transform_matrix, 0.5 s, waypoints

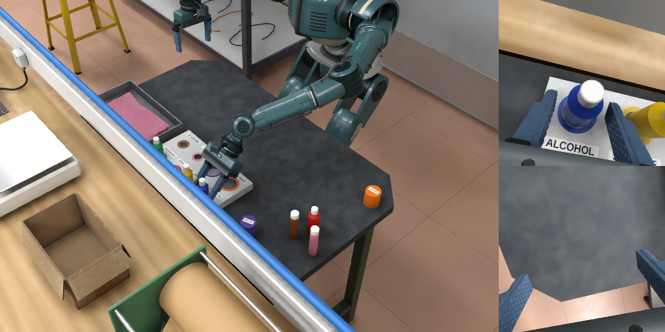R 411 -235 165, 8 9 -99, 100 0 8, 110. L 738 243 62, 70 1 -71, 2 -100 1, 52. Base. Camera 1327 1141 1212, -45 -54 -71, -76 65 -1
right matrix: -0.010 0.997 0.080 0.411 0.996 0.003 0.088 -0.235 0.088 0.081 -0.993 0.165; gripper: 0.110
left matrix: 0.713 0.024 0.701 0.738 0.021 -1.000 0.013 0.243 0.701 0.005 -0.713 0.062; gripper: 0.052
base: 0.000 0.000 0.000

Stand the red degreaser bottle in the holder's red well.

left matrix: 0.710 0.056 0.702 0.682 0.043 -0.998 0.036 0.253 0.703 0.005 -0.711 0.093
